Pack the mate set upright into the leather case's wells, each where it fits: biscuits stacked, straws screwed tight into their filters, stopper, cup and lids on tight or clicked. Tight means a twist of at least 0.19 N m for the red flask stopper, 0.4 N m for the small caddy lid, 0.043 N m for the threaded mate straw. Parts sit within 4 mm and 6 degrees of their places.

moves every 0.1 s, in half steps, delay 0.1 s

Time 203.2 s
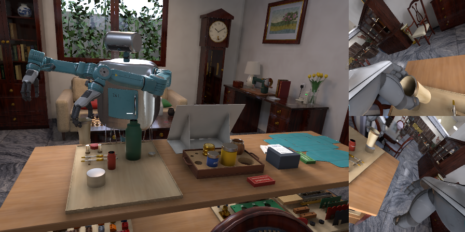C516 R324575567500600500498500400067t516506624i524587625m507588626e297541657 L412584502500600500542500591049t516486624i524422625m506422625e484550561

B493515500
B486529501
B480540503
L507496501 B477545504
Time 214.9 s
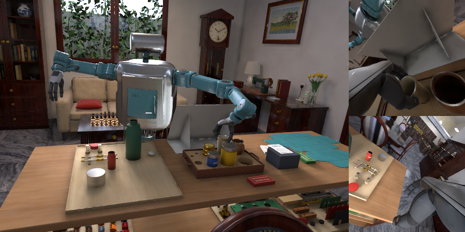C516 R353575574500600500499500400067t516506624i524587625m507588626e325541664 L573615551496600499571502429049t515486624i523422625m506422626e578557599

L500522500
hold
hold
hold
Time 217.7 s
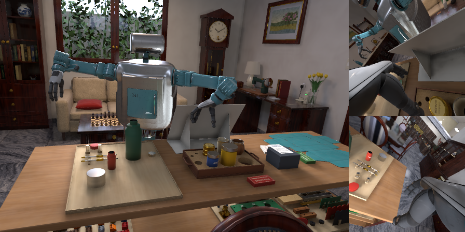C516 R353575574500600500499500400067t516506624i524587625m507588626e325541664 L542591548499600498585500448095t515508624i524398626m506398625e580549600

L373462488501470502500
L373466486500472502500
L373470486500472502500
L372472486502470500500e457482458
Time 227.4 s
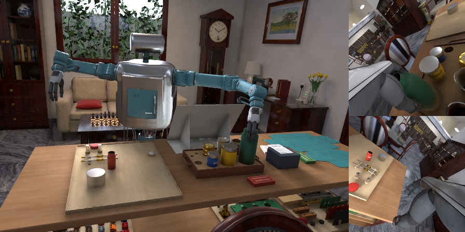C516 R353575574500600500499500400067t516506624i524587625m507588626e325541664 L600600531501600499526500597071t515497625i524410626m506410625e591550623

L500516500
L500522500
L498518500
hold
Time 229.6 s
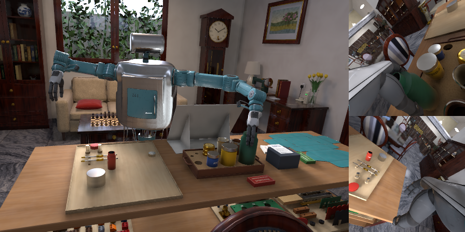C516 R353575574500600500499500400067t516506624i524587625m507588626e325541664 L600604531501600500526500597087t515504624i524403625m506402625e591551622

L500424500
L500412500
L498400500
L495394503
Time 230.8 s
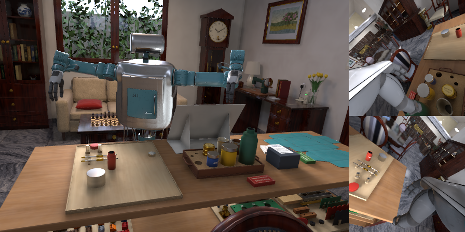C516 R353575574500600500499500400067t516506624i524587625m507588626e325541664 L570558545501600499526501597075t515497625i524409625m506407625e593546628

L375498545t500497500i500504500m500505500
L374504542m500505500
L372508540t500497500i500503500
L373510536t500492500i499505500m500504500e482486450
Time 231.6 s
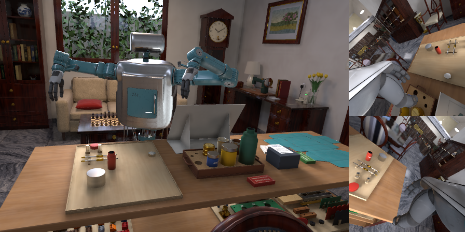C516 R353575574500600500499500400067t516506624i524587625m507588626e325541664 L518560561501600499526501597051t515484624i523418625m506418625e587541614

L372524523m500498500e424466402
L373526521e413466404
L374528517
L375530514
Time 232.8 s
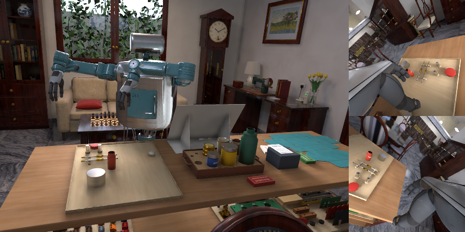C516 R353575574500600500499500400067t516506624i524587625m507588626e325542664 L437583568501600500525500597063t515492625i524414625m507414625e514534571

L387560490
L390566486
L397576484e412566521
L407582483e423584526
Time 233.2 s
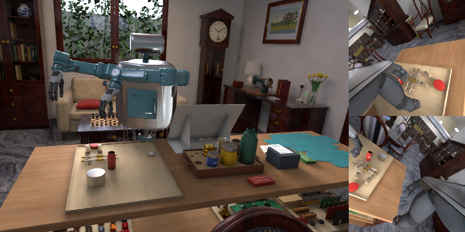C516 R353575574500600500499500400067t516506624i524587625m507588626e325542664 L417595566501600500525500597063t515492625i524414625m507414625e497541573

L430586484e442588526
L452588488e461588525
L473584491e482580520
L491576494500500502500e496572516
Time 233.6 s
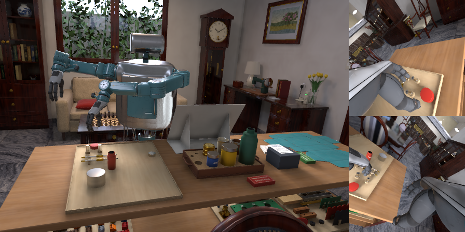C516 R353575574500600500499500400067t516506624i524587625m507588626e325541664 L403613563501600500526499597063t515492625i524414625m507414625e483558579

L501564494e503554511
L503552497
L500530498
hold
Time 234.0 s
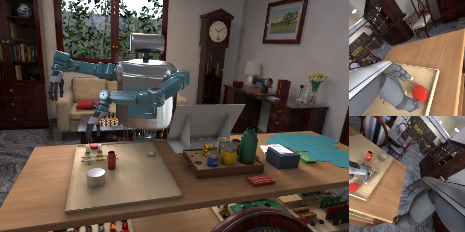C516 R353575574500600500499500400067t516506624i524587625m507588626e325541664 L403625563500600500526500597063t515492625i524414625m507414625e483570582

hold
hold
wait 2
L502516500e503518505
L502532500t500498500i500503500m500503500e503536511
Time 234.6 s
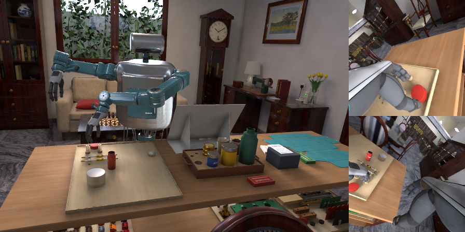C516 R353575574500600500499500400067t516506624i524587625m507588626e325541664 L403625563500600500526500597063t515492625i524414625m507414625e483570582

L502538500i500501500m500501500
L500532500t501489500i499505500m500505500
L500526500t500497500i500503500m500503500
L500520500t500492499i499506500m500505500
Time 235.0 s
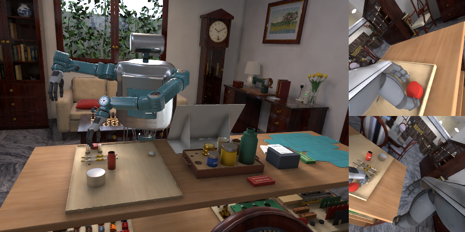C516 R353575574500600500499500400067t516506624i524587625m507588626e325541664 L403633563500600500525500597054t516486625i524418625m507418625e483576584

L500518500t499502500i500501500m500501500
L500516500e500516506
L500510500m500499500e500514506
Lt500502500
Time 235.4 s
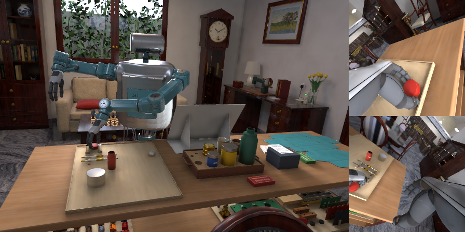C516 R353575574500600500499500400067t516506624i524587625m507588626e325542664 L403636563500600500526500597051t515485625i524420625m507420625e483578585

hold
Lt500498500i500503500m500503500
Lt500496500i500505500m500505500
Lt500495500i500505500m500505500
Li500505500m500505500
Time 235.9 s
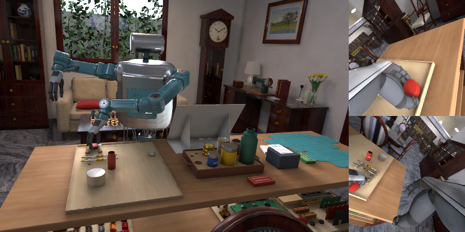C516 R353575574500600500499500400067t516506624i524587625m507588626e325541664 L403636563500600500526500597048t515485624i524422625m507422625e483579585

Li500505500m500505500
Lt501500500i500501500m499500500
Lt501490499i500503499m500503499
Lt502479496i499508498m500508497
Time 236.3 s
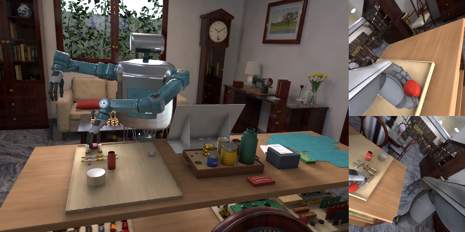C516 R353575574500600500499500400067t516506624i524587625m507588626e325541664 L403636563500600501526499597044t515485625i524426626m506425625e483579585

Lt502472493i499512497m500512496
Li499511498
Lt502473494i499513498m500512497
hold
Li498514497
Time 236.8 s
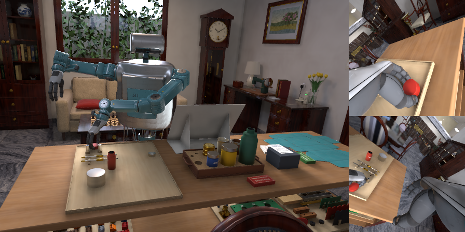C516 R353575574500600500499500400067t516506624i524587625m507588626e325541664 L403636563500600500526500597040t515481624i524426625m507426625e483579586

hold
L500488500
L500464500
L500436498
L500414500
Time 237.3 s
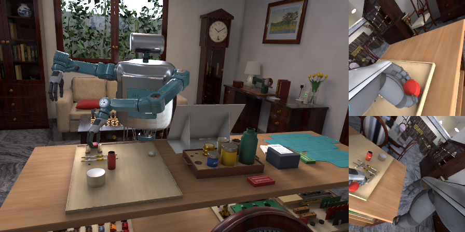C516 R353575574500600500499500400067t516506624i524587625m507588626e325541664 L403633563500600500525500597040t515481624i524426625m507426625e483578585

L500402500e499450481
L500398500e497434481
L500398500e497414481
L500398500e496406484
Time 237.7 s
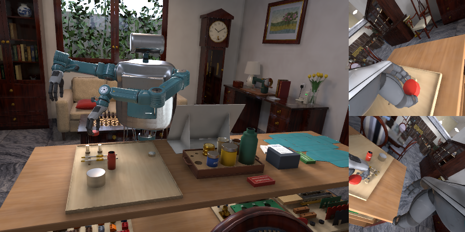C516 R353575574500600500499500400067t516506624i524587625m507588626e325541664 L403614563500600500526500597040t515481624i524426625m507426625e483568581

L500402500e496406491
L498404500e499408498
L498414500e500420502
L500432502e501438504
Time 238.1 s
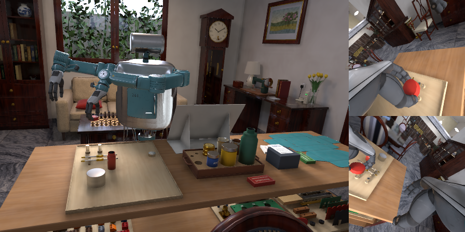C516 R353575574500600500499500400067t516506624i524587625m507588626e325541664 L403593563500600500526500597040t515481624i524426625m507426625e483549579

L500458500e501460504
L500480500
hold
hold
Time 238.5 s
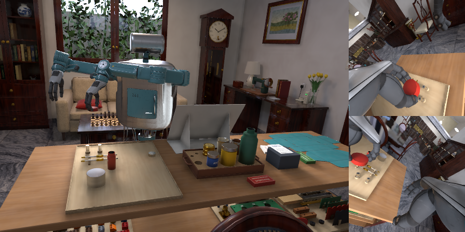C516 R353575574500600500499500400067t516506624i524587625m507588626e325541664 L403583563500600500526500597040t515481624i524426625m507426625e483539580

hold
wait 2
B497506500
B491518500
B484531500
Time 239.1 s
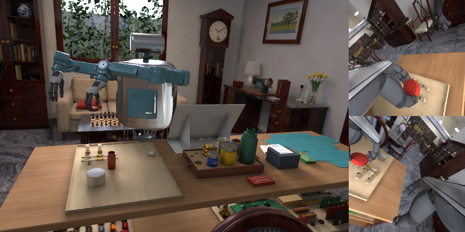C516 R354575574501600500499500400067t516506624i524587625m507588626e326541664 L404584563500600500526500597040t515481624i524426625m507426625e484539580

B478542501
B475549501
B473552500
B473552500
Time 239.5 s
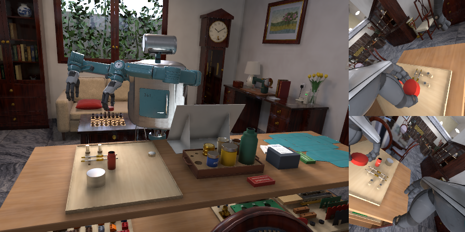C516 R376575580500600500500500400067t516506624i524587625m507588626e344541669 L425583570500600500525500597040t515481624i524426625m507426625e502539585

B475548501
Lt503474493 B479541501
B484531500
B490519500
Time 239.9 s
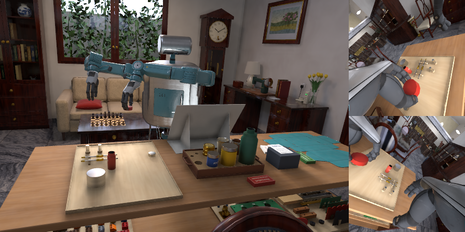C516 R398574587500600500500500400067t516506624i524587625m507588626e367541676 L448583576500600500525500597040t515481624i524426625m507426625e525539592

B496507500
hold
hold
hold
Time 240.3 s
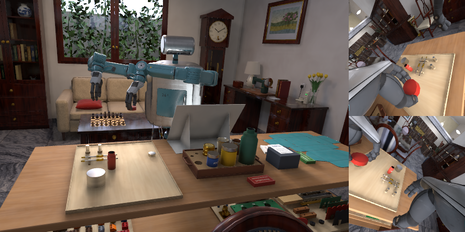C516 R400575588500600500500500400067t516506624i524587625m507588626e373541678 L450583577500600500525500597040t515481624i524426625m507426625e530539594

hold
hold
hold
L509476496500498500500e510470501
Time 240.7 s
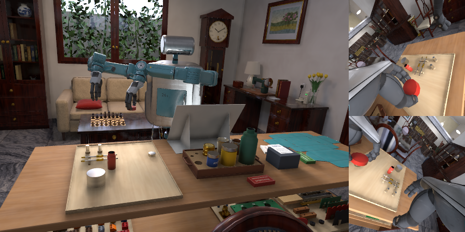C516 R401575588500600500500500400067t516506624i524587625m507588626e372541678 L450583577500600500525500597040t515481624i524426625m507426625e530539594

L525450492500492500500e518450501
L556434483500480500500e536440495
L585436474500468500500e556438492
L608446464500458500500e573440490
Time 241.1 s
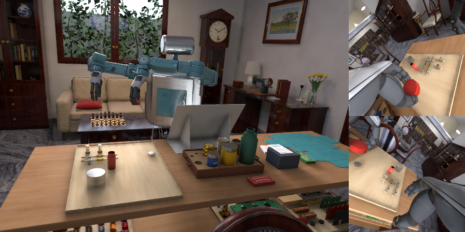C516 R401575588500600500500500400067t516506624i524587625m507588626e372541678 L458573575500600500516500599040t515481624i524426625m507426625e534531594

L620456461502450500500e578444493
L626470460502446499500e576458495
L626478460500444498500e576458501
L628486459500444498500e576466503
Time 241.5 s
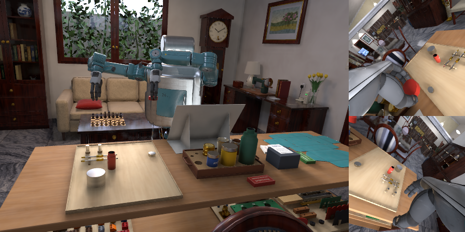C516 R401575588500600500500500400067t516506624i524587625m507588626e372541678 L483565567499600500481500598040t515481624i524426625m507426625e550520592

L630488459500446498500e576460511
L630494459500446498500e572458518
L628496459500446498500e566458523
L628500459500446498500e563472520
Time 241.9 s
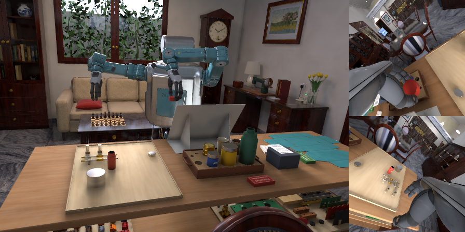C516 R401575588500600500500500400067t516506624i524587625m507588626e372541678 L510563559499600500445500583040t515481624i524426625m507426625e566512594

L629502457500446500500e563492512
L629506457500446500500e560504507
L628510459500448498500e553498512
L628510461500448498500e546500512
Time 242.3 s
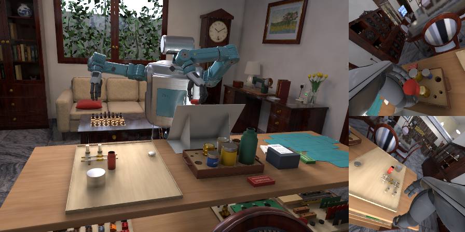C516 R401575588500600500500500400067t516506624i524587625m507588626e372541678 L540564549499600500415499552040t515481624i524426625m507426625e582509598

L628512461500446498500e544512505
L626516458500446500500e541522500
L626520458500448498500e534526496
L623524462500448498500e527530492
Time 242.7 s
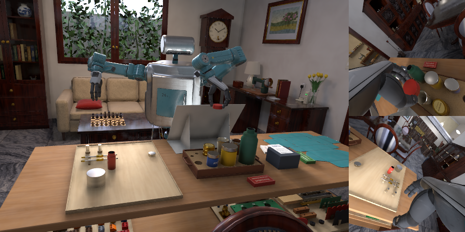C516 R401575588500600500500500400067t516506624i524587625m507588626e372541678 L563567542499600500402499521040t515481624i524426625m507426625e589511599

L619524462499448498500e523538489
L608528464498454500500
L597532469500462500500
L581532475500472498500
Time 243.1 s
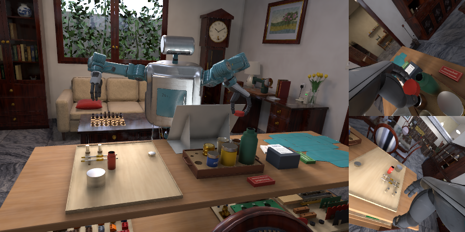C516 R401575588500600500500500400067t516506624i524587625m507588626e372541678 L587572534499600500401499486040t515481624i524426625m507426625e594519597

L565534480499482498500
L543538486499492498500
L525540492498496500500
L509526496
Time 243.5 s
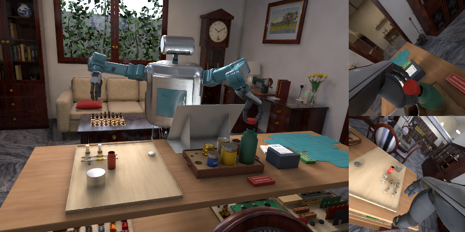C516 R401575588500600500500500400067t516506624i524587625m507588626e372541678 L599580531500600500403500475040t515481624i524426625m507426625e595526594

hold
hold
hold
hold
L500508500
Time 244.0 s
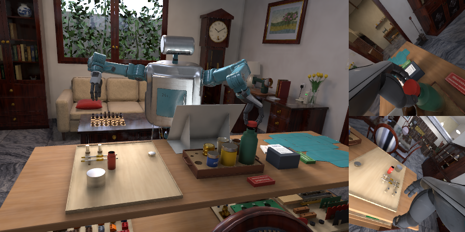C516 R401575588500600500500500400067t516506624i524587625m507588626e372541678 L600582531499600500403499474040t515481624i524426625m507426625e595527594

L500514502
L500516502502500500500
L500512500
L500510500
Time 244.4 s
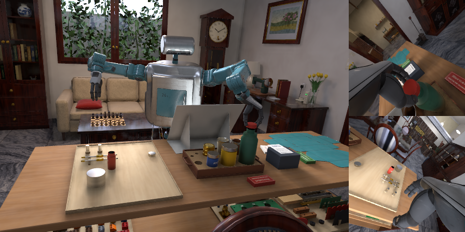C516 R401575588500600500500500400067t516506624i524587625m507588626e372541678 L600584531499600500403499474040t515481624i524426625m507426625e596528594

L500508500
L500510502
L500510500
L500510500
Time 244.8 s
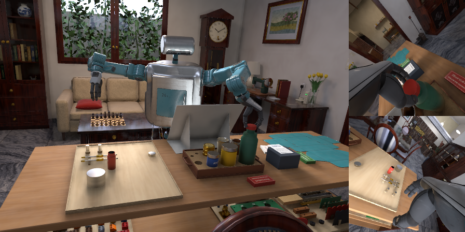C516 R401575588500600500500500400067t516506624i524587625m507588626e372541678 L600586531499600500403499474040t515481624i524426625m507426625e596529593

L500510500
L500506500
hold
hold
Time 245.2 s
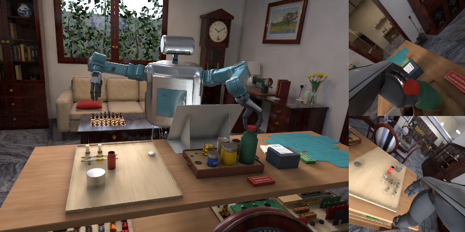C516 R401575588500600500500500400067t516506624i524587625m507588626e372541678 L600588531499600500403499474040t515481624i524426625m507426625e596530593

hold
L500504500500528500500e519484513
L500508502500558500500e551488528
L500508502502586500500e579500545
L500510500502602500500e593514557
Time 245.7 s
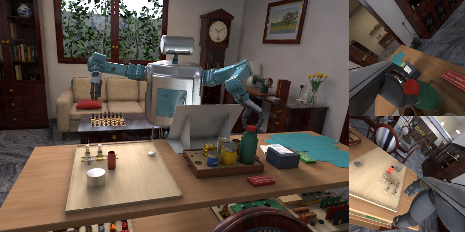C516 R400575588500600500500500400067t516506624i524587625m507588626e372541678 L600588531500600500400500493040t516481624i524426625m507426625e600528596

L500510500500608500500t500475494i498515497
L500508502500610502500
L500508502502610500500
L500510502502610500500
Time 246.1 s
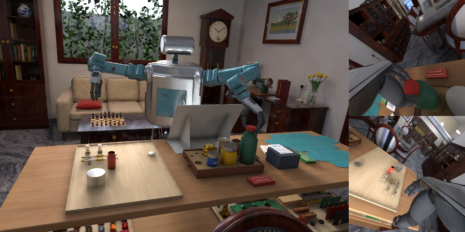C516 R401575588500600500500500400067t516506624i524587625m507588626e372541678 L600588531500600500421500562040t516481624i524426625m507426625e618531608

L498510501502610500500e551528559
L500510502500606500500
L500510502500600500500
L501510502502592500500
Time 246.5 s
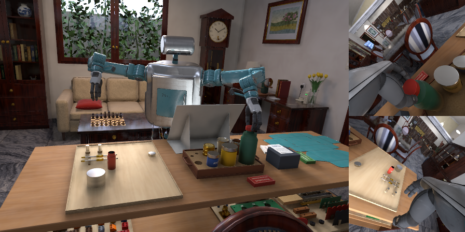C516 R401575588500600500500500400067t516506624i524587625m507588626e372542678 L600588531501600500486500599040t515481624i524426625m507426625e629537620

L502510500502588500500
L502510500502588500500
Re498500500 L500510500502590500500e480522466
L500510502502598500500
